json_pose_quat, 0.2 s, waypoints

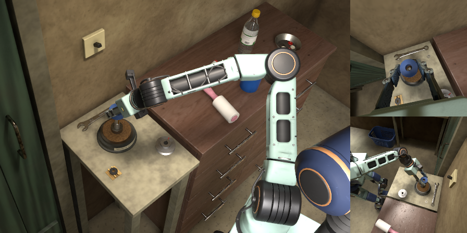R 605 -101 1039, 55 -18 -81, -31 -95 0, 53. Camera 82 629 2141, 25 -58 -78, -86 -51 10
{"arm": {"position": [0.605, -0.101, 1.039], "rotation": [0.047, 0.941, -0.148, 0.301], "gripper": 0.053}}

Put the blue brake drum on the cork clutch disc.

{"arm": {"position": [0.605, -0.101, 1.024], "rotation": [0.048, 0.940, -0.148, 0.305], "gripper": 0.040}}
